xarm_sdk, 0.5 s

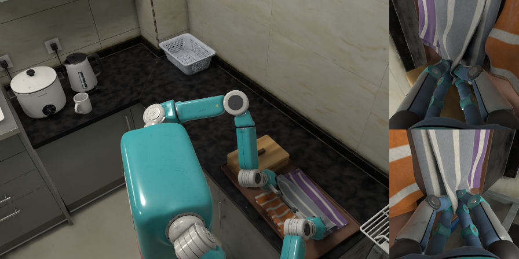R 552 -214 38, 71 21 -68, 65 -57 50, 0, tips 0 -3 123, 7 0 125, 0 8 128, -5 0 127. L 483 44 41, 69 25 -68, -24 -80 -54, 0, tips 0 4 123, 8 0 126, 0 -6 124, -5 0 127. Base. Camera -28 -786 1259, 15 71 -69, 96 -27 -7
right.set_servo_cartesian([552.2, -214.5, 37.7, 143.6, -32.8, 70.2])
right.set_gripper_position(0)
right.move_thumb(0.0, -2.9, 122.8)
right.move_index(6.9, 0.0, 124.8)
right.move_middle(0.0, 8.2, 128.3)
right.move_ring(-4.5, 0.0, 127.2)
left.set_servo_cartesian([482.7, 43.8, 40.7, -141.2, -29.8, -38.5])
left.set_gripper_position(0)
left.move_thumb(0.0, 3.5, 123.1)
left.move_index(8.3, 0.0, 125.8)
left.move_middle(0.0, -5.8, 123.8)
left.move_ring(-4.8, 0.0, 127.1)
base.move(0.0, 0.0, 0.0)

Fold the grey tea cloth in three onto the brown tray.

right.set_servo_cartesian([549.6, -215.3, 36.1, 143.2, -33.0, 70.4])
right.move_thumb(0.0, 13.1, 107.8)
right.move_index(-20.1, 0.0, 97.8)
right.move_middle(0.0, -27.3, 95.3)
right.move_ring(30.5, 0.0, 95.2)
left.set_servo_cartesian([479.9, 43.4, 39.1, -140.8, -30.1, -38.6])
left.move_thumb(0.0, -13.0, 107.6)
left.move_index(-21.7, 0.0, 97.4)
left.move_middle(0.0, 19.7, 98.8)
left.move_ring(25.7, 0.0, 98.0)
